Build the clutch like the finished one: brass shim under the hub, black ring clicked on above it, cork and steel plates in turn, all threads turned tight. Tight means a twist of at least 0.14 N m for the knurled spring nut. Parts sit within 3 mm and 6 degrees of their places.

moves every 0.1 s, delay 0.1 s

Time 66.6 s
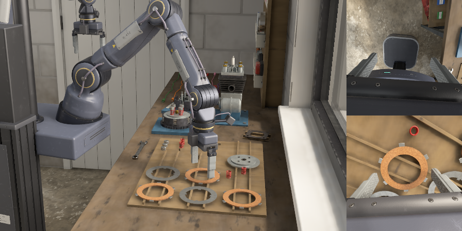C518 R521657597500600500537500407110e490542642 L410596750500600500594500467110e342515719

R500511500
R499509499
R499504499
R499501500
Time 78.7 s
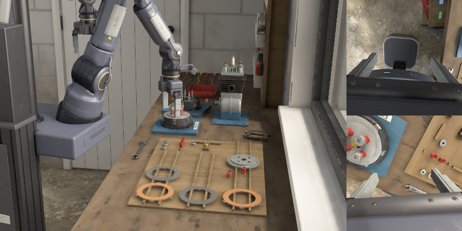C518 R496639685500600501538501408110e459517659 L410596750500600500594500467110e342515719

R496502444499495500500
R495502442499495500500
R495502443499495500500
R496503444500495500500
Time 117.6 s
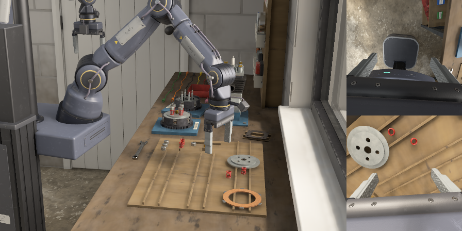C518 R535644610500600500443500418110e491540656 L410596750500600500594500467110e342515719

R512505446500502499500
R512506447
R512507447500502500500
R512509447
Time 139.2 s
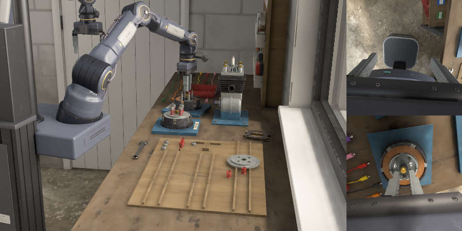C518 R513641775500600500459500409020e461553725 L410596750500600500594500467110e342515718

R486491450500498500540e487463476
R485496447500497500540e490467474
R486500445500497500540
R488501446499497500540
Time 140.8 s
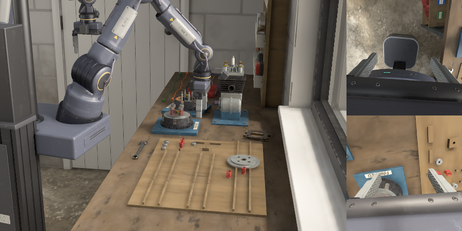C518 R526641688500600500478500402098e471526682 L410596750500600500594500467110e342515719

R522503451500496500500
R522503450500496499500
R523503449500496499500
R522504451500496500500
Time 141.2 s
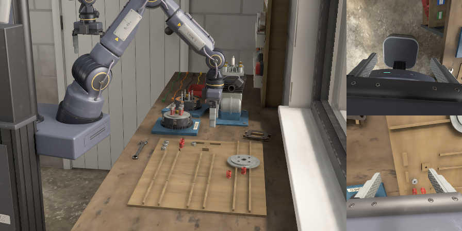C518 R536643667500600500484500401098e478530675 L410596750500600500594500467110e342515719

R522506450499497500500
R522507450499497499500
R522507451500497499500
R522509452500497500500
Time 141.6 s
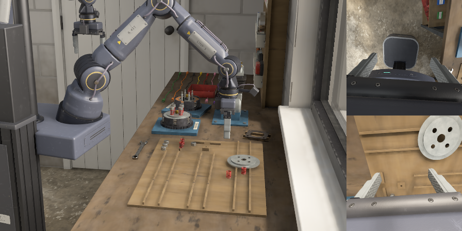C518 R546646647500600500489500401098e488537669 L411596750500600500594500467110e342515719

R521513452500497500500
R519516456500497499500
R514518468500498499500
R508518480
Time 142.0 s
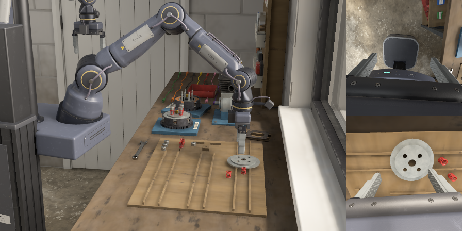C518 R555652627500600500493500400098e497548660 L411596750500600500594500467110e342515719

R503511492500499500500
hold
hold
hold
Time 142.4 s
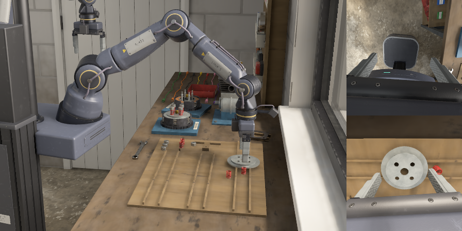C518 R557656624500600500494500400098e501554657 L410596750500600500594500467110e342515719

R499503499
R499507499
R499510499
R499510500
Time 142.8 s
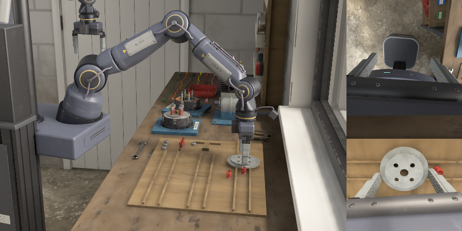C518 R557658624500600500494500400098e501554657 L410596750500600500594500467110e342515719

R499506500
R499501500500500499500
hold
R499498500500500500478
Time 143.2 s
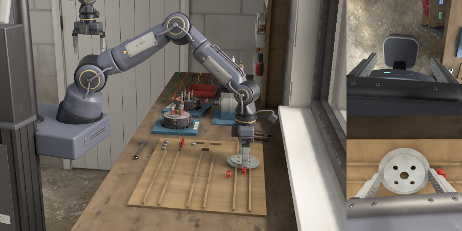C518 R557661624500600500494500400098e502556657 L410596750500600500594500467110e342515719

hold
R499499499
hold
hold
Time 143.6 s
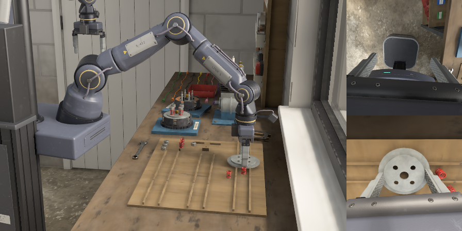C518 R557660624500600500494500400084e502556657 L410596750500600500594500467110e342515719

hold
hold
R499499500500500500490
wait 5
R499493499
R498486501
R492476512500501499500
R486471526500502500500
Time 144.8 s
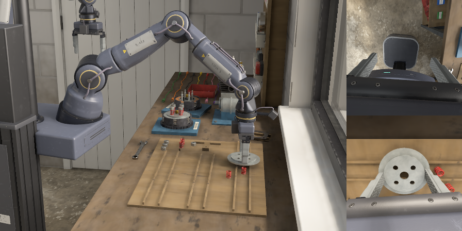C518 R557657625500600500494500400083e501554657 L411596750500600500594500467110e342515719

R481473538500502500500
R477480545500502500500e478472525
R475484548500502500500
R476487548500502500500
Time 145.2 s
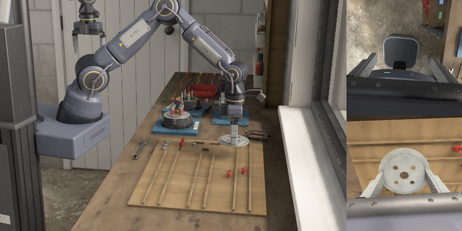C518 R548647642501600500491500400083e492541666 L410596750500600500594500467110e342515719

R476489549500503500500
R475490550500503501500
R475491548500503501500
R474491550
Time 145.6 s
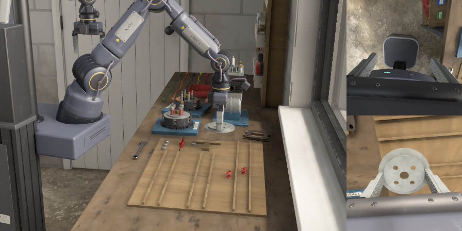C518 R538643663500600499487499401083e482532673 L410596750500600500594500467110e342515719

R474492551501502500500
R475492550501503500500
R475493550500503500500
R475493550500503500500
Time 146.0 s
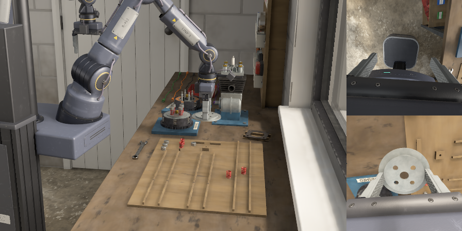C518 R528640684500600500483500401083e473526678 L410596750500600500594500467110e342515719

R475494550500503500500
R475494550500503500500
R475494549500503500500
R475494550501503500500
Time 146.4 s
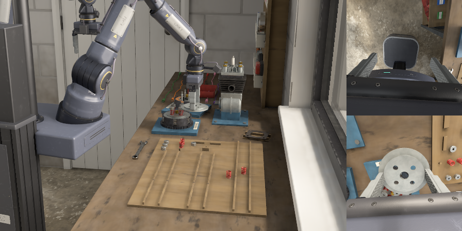C518 R517638706500600499478499402083e466524685 L410596750500600500594500467110e342515719

R476494550501503500500
R478493551501503500500
R481493552500503500500
R486494552500503500500
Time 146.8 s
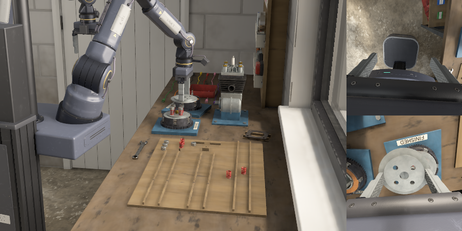C518 R508635728500600500474500403083e459525694 L410596750500600500594500467110e342515719

R494494554
R503495554501502500500
R509496554501503500500
R512498554501503500500
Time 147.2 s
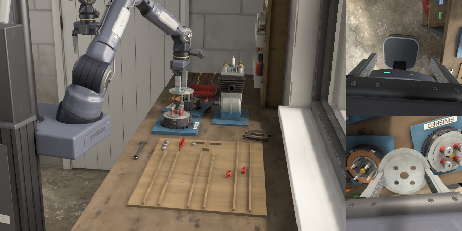C518 R507633751500600500470500405083e456531707 L410596750500600500594500467110e342515719

R513501552501502500500
R512505548501502500500
R509511538
R506514523500501499500
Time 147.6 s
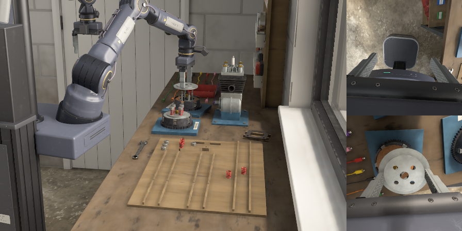C518 R512635773500600500467500406083e460545720 L410596750500600500594500467110e342515718

R503509509
hold
hold
hold
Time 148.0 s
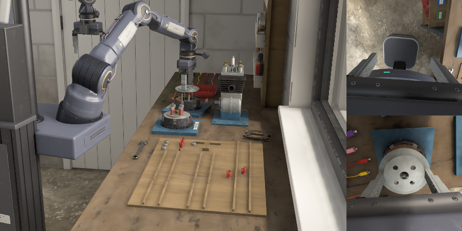C518 R513639777500600500466500406083e462552724 L410596750500600500594500467110e342515718

hold
R499500500
R499501500
R499503499
R499504499
R499505499
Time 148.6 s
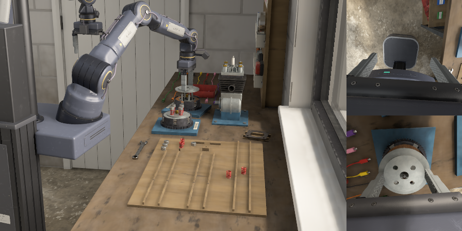C518 R513640777500600500466500406083e462552724 L410596750500600500594500467110e342515718

R499505499
R499504499
R499504499
R499504499
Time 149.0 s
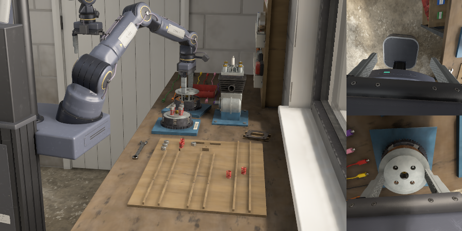C518 R513642777500600500466500406083e462554725 L410596750500600500594500467110e342515718

R499505499
R499504499
R499505499
R499505499
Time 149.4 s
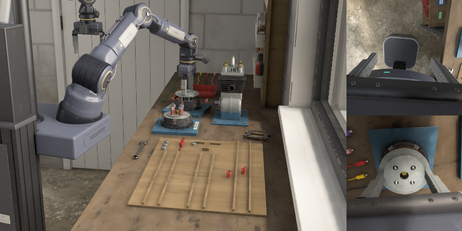C518 R513645777500600500466500406083e463555725 L410596750500600500594500467110e342515718

R499505499e498505504
R499504500
R499504500
R499504499
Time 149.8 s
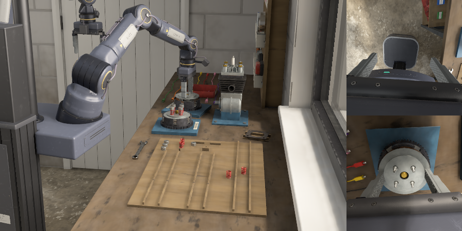C518 R513647777500600500467500406083e462556727 L410596750500600500594500467110e342515718

R499504499
R499504499
R499504499
R499504499
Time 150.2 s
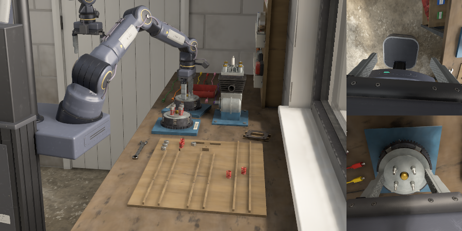C518 R513650777500600500466500406083e463557727 L410596750500600500594500467110e342515718

hold
hold
R499499500500500500510
R499499500500500500505
hold
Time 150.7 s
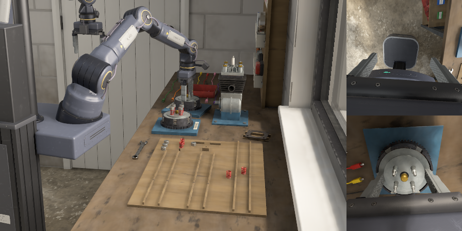C518 R513651777500600500466500406083e463558727 L410596750500600500594500467110e342515718

hold
R499500500
hold
hold
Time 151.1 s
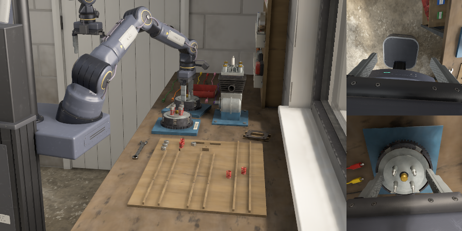C518 R513651777500600500467500406088e463558727 L410596750500600500594500467110e342515719

hold
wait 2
R499492499
R499484499
R499474499
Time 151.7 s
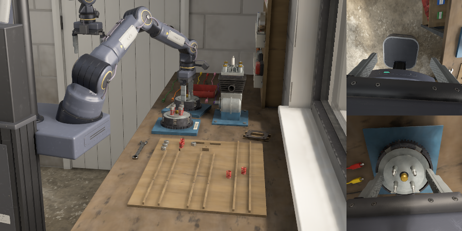C518 R513650777500600500466500406088e463557727 L410596750500600500594500467110e342515718

R497470497500499500460
R488473483500496500460
R479481467500491500460
R474489457500488500460
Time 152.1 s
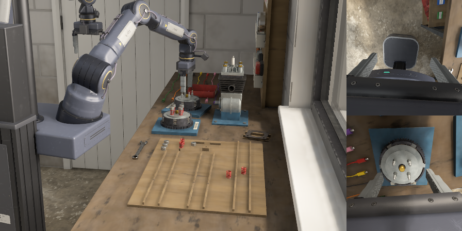C518 R511639774500600500469500405085e460549723 L410596750500600500594500467110e342515718

R475495453500487500460
R483499451500487500473
R491500447500487500500
R497501445499486500500
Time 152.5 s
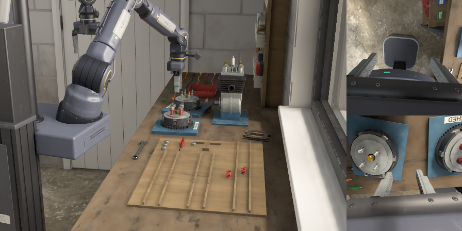C518 R502637755501600501487501401045e456533710 L410596750500600500594500467110e342515718

R500501446499485500500
R502501447499485500500
R502500446499485500500
R502501445500485500500
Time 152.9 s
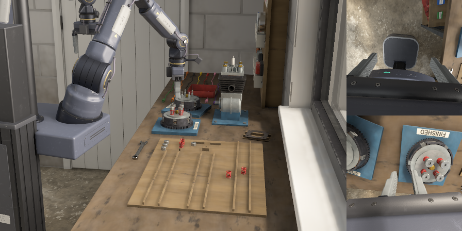C518 R502638732501600500509500400029e458525695 L410596750500600500594500467110e342515719

R502502445500485500500
R503503446499485500500
R503504447499485500500
R502506446500485500500
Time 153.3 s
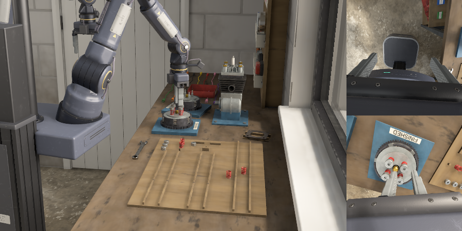C518 R504639709500600500531500405029e461520680 L410596750500600500594500467110e342515719

R502507446500485500500
R502509448499486500500
R502513448499486500500
R502519452500487500500
